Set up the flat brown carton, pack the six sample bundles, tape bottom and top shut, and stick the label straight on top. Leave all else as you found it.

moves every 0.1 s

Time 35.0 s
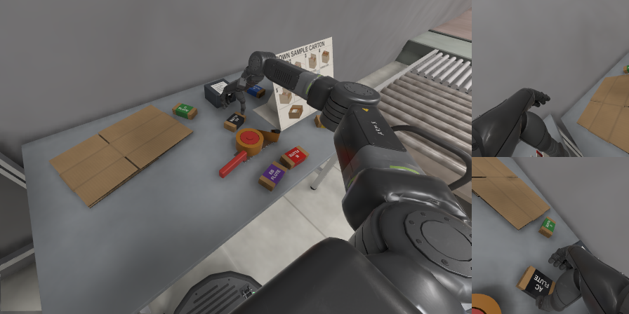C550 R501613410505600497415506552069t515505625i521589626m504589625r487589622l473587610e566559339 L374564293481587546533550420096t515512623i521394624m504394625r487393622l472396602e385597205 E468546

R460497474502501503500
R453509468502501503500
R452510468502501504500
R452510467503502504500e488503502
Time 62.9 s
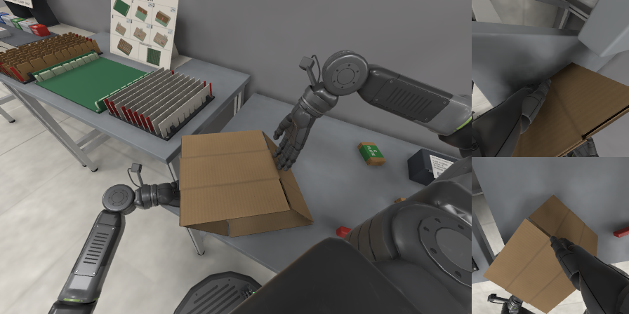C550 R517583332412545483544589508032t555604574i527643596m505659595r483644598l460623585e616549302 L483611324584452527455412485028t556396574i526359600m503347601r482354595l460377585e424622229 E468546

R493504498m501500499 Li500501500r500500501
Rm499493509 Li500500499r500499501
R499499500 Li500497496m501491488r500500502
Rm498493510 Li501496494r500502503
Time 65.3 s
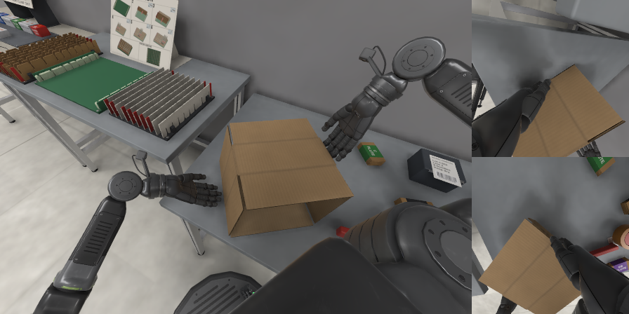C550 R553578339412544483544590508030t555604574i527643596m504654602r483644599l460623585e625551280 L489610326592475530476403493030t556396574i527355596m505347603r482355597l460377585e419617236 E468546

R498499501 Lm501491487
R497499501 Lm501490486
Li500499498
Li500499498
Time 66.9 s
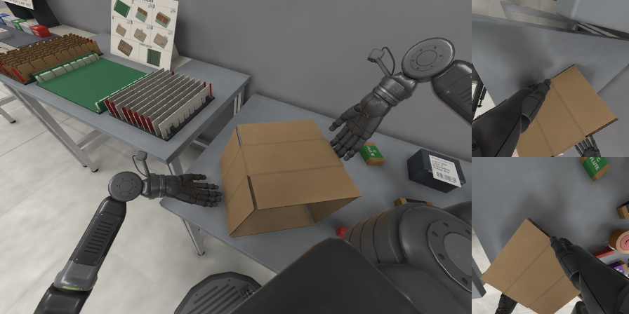C550 R559579340412544483544590508030t555604574i527644596m504654602r483644598l460623585e626552278 L489610327592474530475403493029t556396574i526359600m505347602r482355597l460377585e419617236 E468546

R470495496 L495507499501500498500m500490485
R463495495 L494508499501500497500
R463495495 L495507499500500498500
R463496494 L497506499500500498500
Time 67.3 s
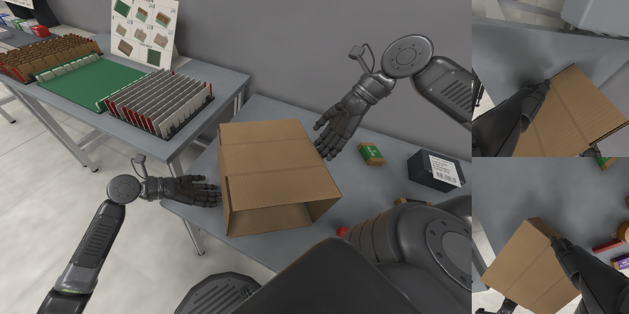C550 R544577338412545483544589508030t555604574i527644596m504654602r483644598l460623585e624551284 L487610326591470529471405491028t556396574i526359600m504348602r482355597l460377585e420618234 E468546

R464497494 L497505499m501489486
R463500493 L497505498501500498500
R464503494m500500499 L496505498501500497500
R465507494m500501498 L494506498501500496500m501489484
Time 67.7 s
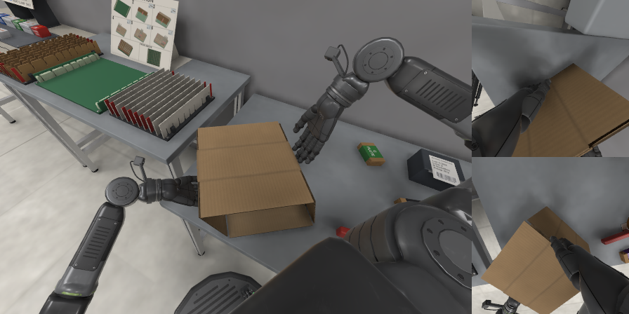C550 R529578335412545483544589508030t555604574i527643596m504655600r483644599l460623585e621550293 L486611326589465529467406490029t556396574i526359600m505347602r482355597l460377585e420619233 E468546

R466510495m500501498 L492506498502500494500m500489484
R470512495m499498501 L491506497502500493500
R474512495m499495506 L491506497502500493500
R478512496m499492509 L492506498502500494500
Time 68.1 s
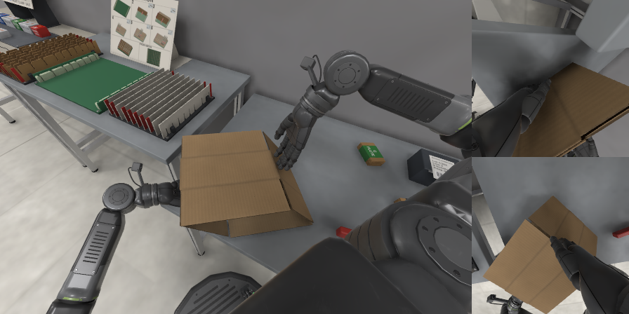C550 R517583333412545483544590508030t555604574i527643596m504654601r483644599l460623585e617549301 L483611325585454527456411486029t556396574i526359600m504346601r482355597l460377585e423621230 E468546

R482510496m500495507 L493506498501500495500
R489506498m501495506 L495505498
Rm502495506 L497504499500500500500
Rm502495506 Lr500502502
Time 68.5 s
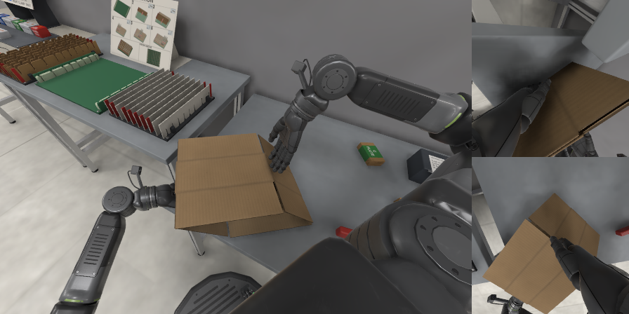C550 R514585332413546483546589509029t555604574i527643596m504652603r483644599l460623585e614549306 L482612325583450527453413485029t556396574i526358599m504346601r482354596l460377585e424622229 E468546

Rm502496505 Lr500502503
Rm502498503 Li501498496
Rm502499502
Rm501500499 Li501498496m501490486r500501501
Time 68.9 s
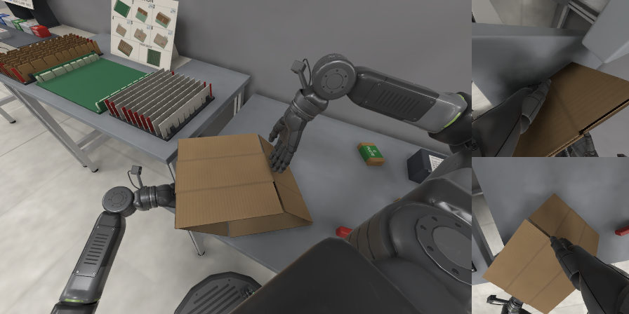C550 R514585332413547483546588509029t555604574i527643596m505653603r483644599l460623585e614549306 L482612325583450526453413485029t556396574i527358599m504346601r482354596l460377585e424622229 E468546

R497502500m501505493 Li500498495
Rm500505493
Li500497495r500502502
Rm499505493 Li500500501r500503503
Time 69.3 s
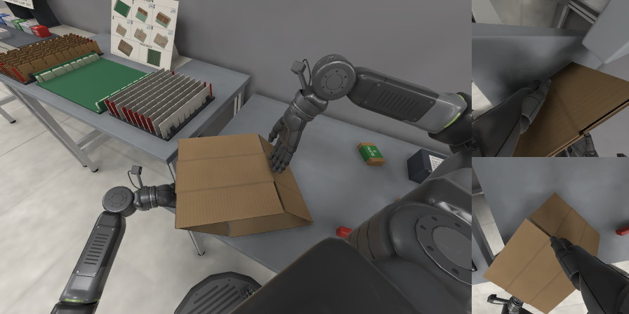C550 R514585332413546483546589509031t555604574i527643596m504656599r483644599l460623585e614549306 L482612325583450526453413485031t556396574i527355593m504346602r482354596l460377585e424622229 E468546

Rm500505493 Lm500490485
Rm500505493 Lr500503503
Rm500503494
Rm500501498 Lm500490486
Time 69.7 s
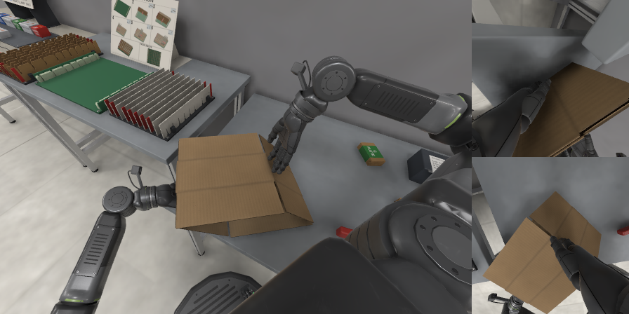C550 R514585332412545483545589508033t555604574i527643596m504661592r483645598l460623585e614549305 L482612324583450526452413485030t556396574i527356597m504346602r482355597l460377585e424622229 E468546

Rm500500501
Rm500499501 Lr500503503
Rm500498503
Rm500492511 Lm501490486
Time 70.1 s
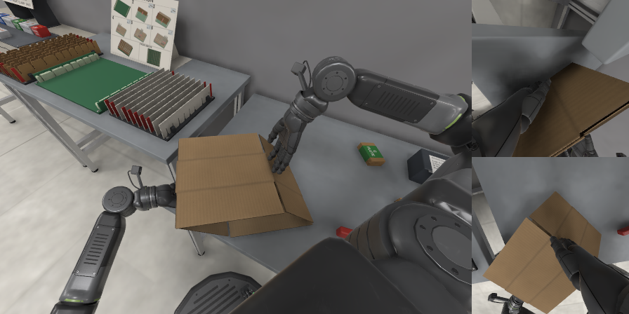C550 R514585332412545483544589508033t555604574i527643596m504660593r483644598l460623585e615549305 L482612324583450527453413485030t556396574i527357597m504347602r482356598l460377585e424622229 E468546

Rm500488514 Lr500503503
Rm500488514 Lr500503504
Rm500488514 Lm501490485
Rm499488513 Lr500503504
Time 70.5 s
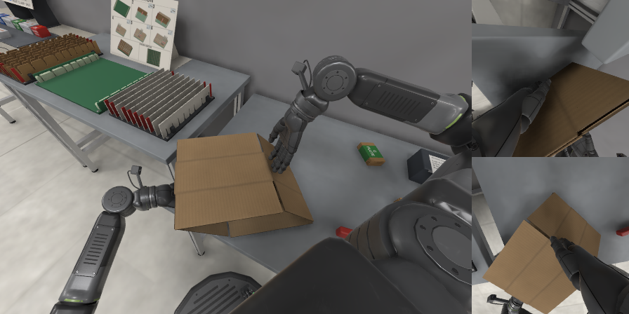C550 R514585332413546483545589509031t555604574i527643596m505655600r483644599l460623585e614549305 L481612324583451526453413485030t556396574i527357597m504347603r482355598l460377585e424622229 E468546

Rm499488513 Lm501490485r500502503
Rm498487513 Lm501492488
Lr500502502
Rm498489511 Lr500505505
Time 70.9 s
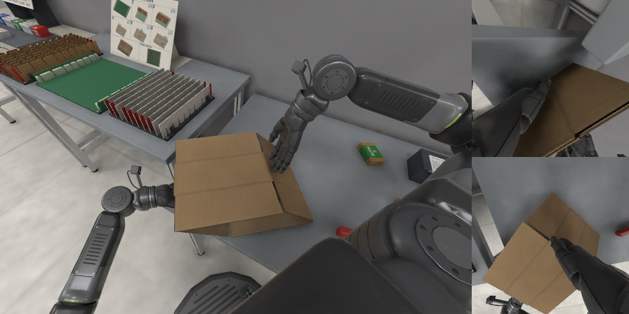C550 R515585332413547483546588509029t555604574i527643596m504653603r483644599l460623585e614549305 L481612324583451526453413486030t556396574i527357597m504347604r482355598l460377585e423622229 E468546

Lm501492489
Rm500490509 Lm501488482r500501501
Rm501492508 Lr500501501
Rm502493506 Lm501488481r500501501
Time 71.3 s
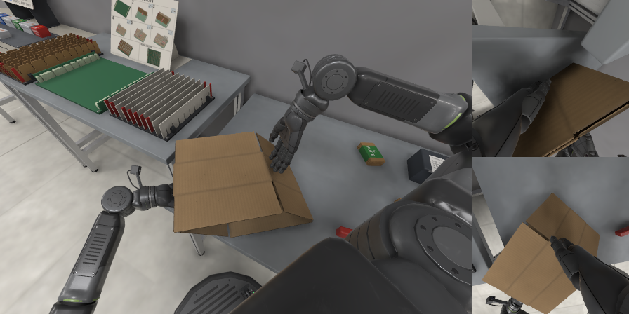C550 R515585332413547483546588509029t555604574i527643596m504652603r483644599l460623585e614549305 L481612324583451526453413486030t556396574i527357597m504347603r482355597l460377585e423622229 E468546

Rm502495505 Lm501489483r500502502
Rm501496504 Lr500502502
Rm500496505 Lm501491486
Rm498496506 Lm501492486
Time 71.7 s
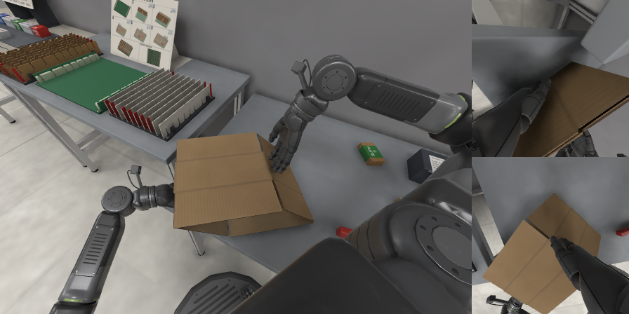C550 R514585332413546483546589509030t555604574i527643596m506655600r483644599l460623585e614549305 L481612324583451526453413485030t556396574i527357597m504347603r482355597l460377585e424622229 E468546

Rm496494507 Lm501489481
Rm495491510 Lm501492487
Rm495491510 Lm501490482
R506495501m498491510 L501502500499500502500m501494488
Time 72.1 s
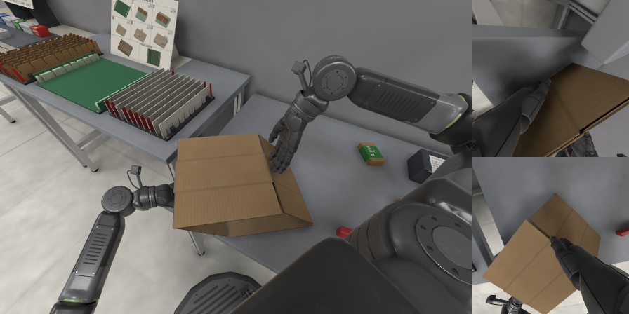C550 R515585332413546483546589509030t555604574i527643596m501654601r483644599l460623585e614549305 L481612324583451527453413486030t556396574i527357597m504347603r483355597l460377585e424622229 E468546

R521485504m502492508 L504501501498500506500m501491484
R535479507m506497503e516504472 L507500502497500509500m501493486
R543481508m505503496 L509499502497500512500m501492486
R544487508m502505494 L509500502496500512500m501491486
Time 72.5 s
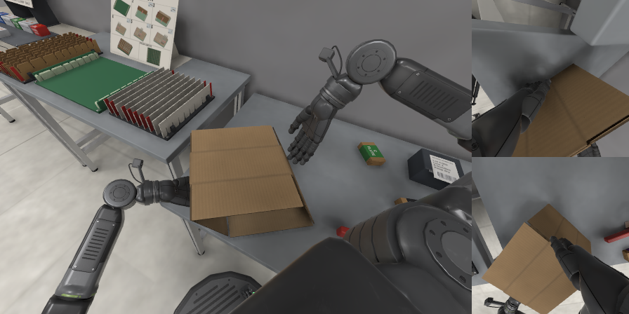C550 R530577335412544483544590508028t555604574i527643596m506650606r483644599l460623585e620550295 L485610325589463528465407489029t556396574i527357597m505349600r482357599l460377585e421620232 E468546

R545492508m499504495 L508500502496500511500m500491488r500499499
R545499508m499503497 L505501502497500509500m500490489
R545504509e509504473 L503502501498500507500
R543507508e506505478 L501503500498500505500m500491490r500499499
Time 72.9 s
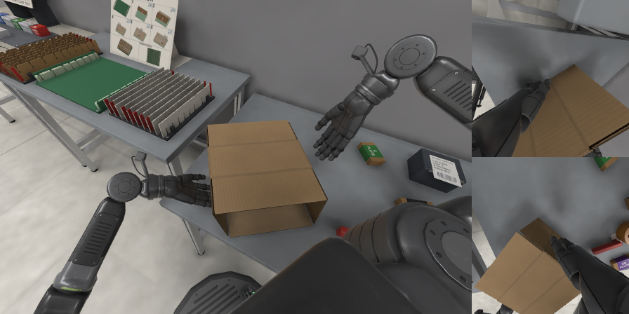C550 R550578339412544483543590508030t555604574i527643596m505653602r483644599l460623585e625551283 L488610326592473529474404492029t556396574i527357597m505348599r482356598l460377585e419617235 E468546

R539508507 L500504500m500491490
R528507505 L499504500499500502500m500491490
R512503503 Lm500491490
Lm500491490
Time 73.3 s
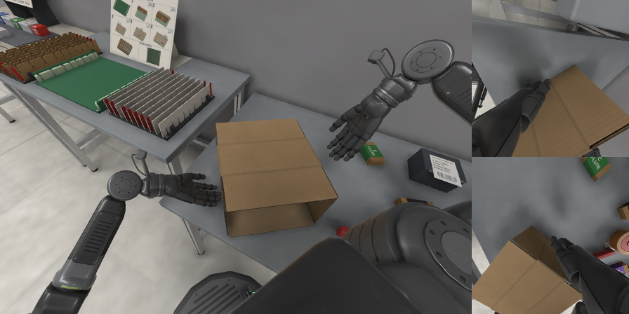C550 R560580340412544483543590508030t555604574i527643596m505653602r483644599l460623585e626551277 L488610326592475529476403493029t556396574i527357597m505348601r482355597l460377585e419617236 E468546

Lm499491490
Lm499492491
hold
Lm500491489
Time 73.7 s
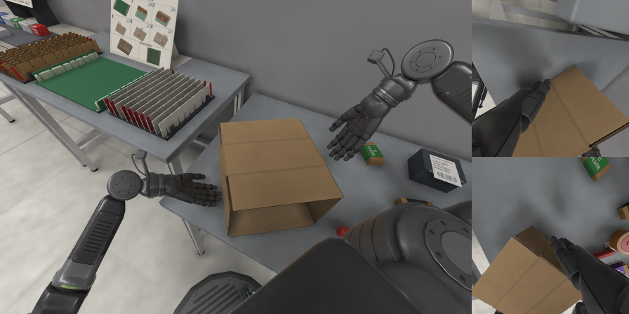C550 R560580340412544483543590508030t555604574i527643596m505653602r483644599l460623585e626551277 L488610326592475529476403493029t556396574i527357597m504348603r482355597l460377585e419616236 E468546

hold
Lm500491487
Lm500492489
Lm500490486
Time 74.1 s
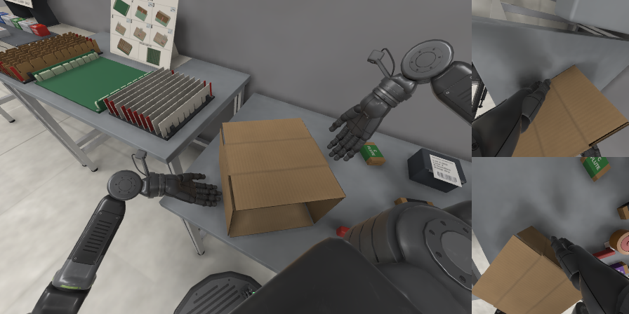C550 R560580340412544483543590508030t555604574i527643596m505653602r483644599l460623585e626551277 L489610326592475529476403493029t556396574i527357597m504348604r482355597l460377585e419616236 E468546

hold
hold
L499491502496502513500m500490485
L499478505492503526500m500491487
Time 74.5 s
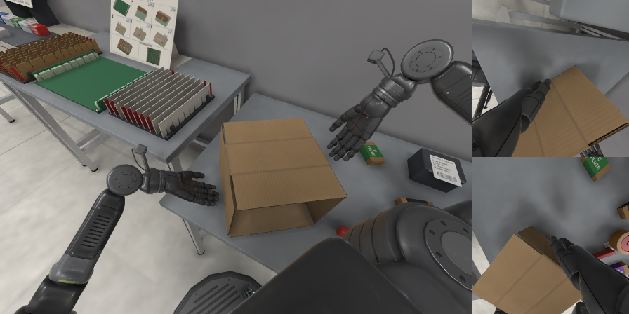C550 R560580340412544483543590508030t555604574i527643596m505653602r483644599l460623585e626551277 L489607327595488528488401497032t556396574i527357597m505341596r482355597l460377585e417614239 E468546

L499470507491502532500m499493489
L501469506494502529500m500502503
L499469505505503518500m500505507
L494471505516505506500m500505507
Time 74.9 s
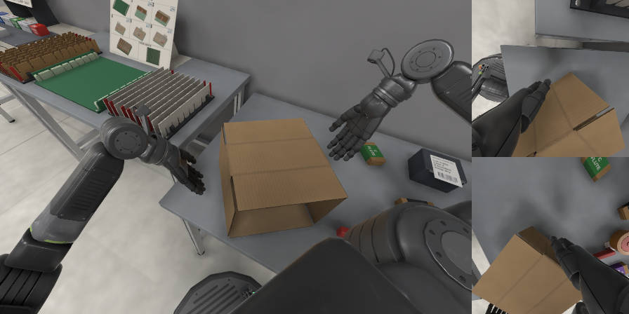C550 R560580340412544483543590508030t555604574i527643596m505653602r483644599l460623585e626551277 L489596329595520525522402497031t556396574i527357597m504345600r482355597l460377585e412596255 E468546

L485476503524506497500m500503504
L477478503529505492500
L468482502531502493500e482517466
L462485500532499497500
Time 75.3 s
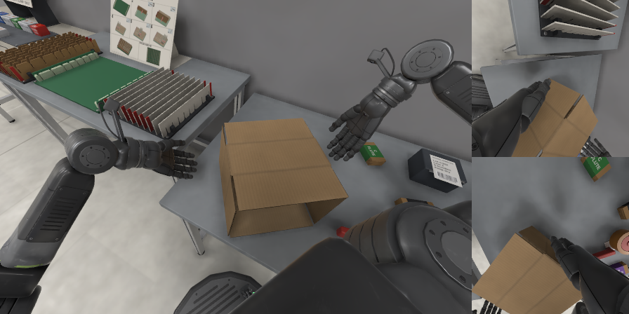C550 R559580340412544483543590508030t555604574i527643596m505653602r483644599l460623585e626551277 L478587330597503525514411456030t556396574i527357597m504346602r482355597l460377585e406600246 E468546

L455490497532495501500
L451495494530493504500
L448498491527491508500
L448501488524489511500
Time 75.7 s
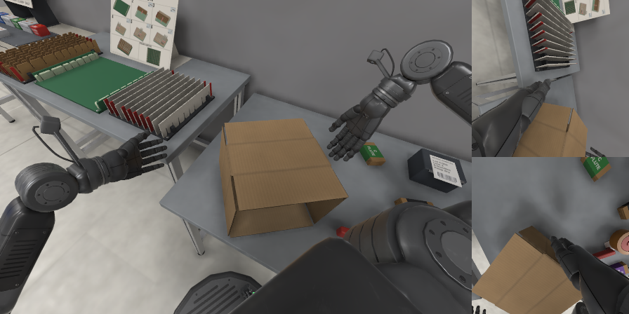C550 R560580340412544483543590508030t555604574i527643596m505653602r483644599l460623585e626551277 L457585328593499536528439426030t556396574i527357597m504346602r482355597l460377585e399607228 E468546

L448505485521488514500
L449507483518488515500
L451508480516488517500
L455509480513488517500
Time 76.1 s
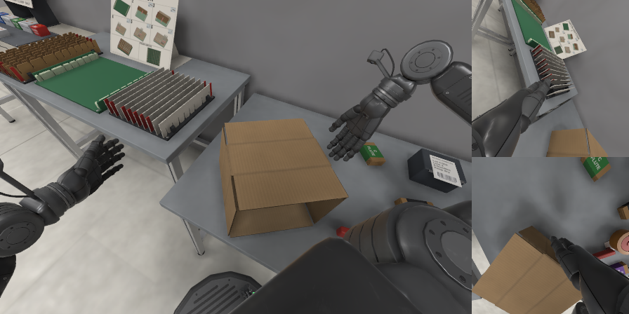C550 R560580340412544483543590508030t555604574i527643596m505653602r483644599l460623585e626551277 L436589321584510553553470421030t556396574i527357597m504346602r482355597l460377585e394608207 E468546

L473506487508492511500
L490502496
hold
hold
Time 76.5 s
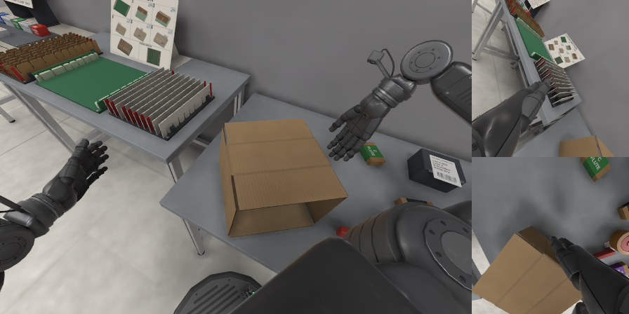C550 R560580340412544483543590508030t555604574i527643596m505653602r483644599l460623585e626551277 L431590319581513557559477422030t556396574i527357597m504346602r482355597l460377585e393607200 E468546

hold
hold
R499497499e500493500 L499498500
R500491499e501476496 L499491500e504495500
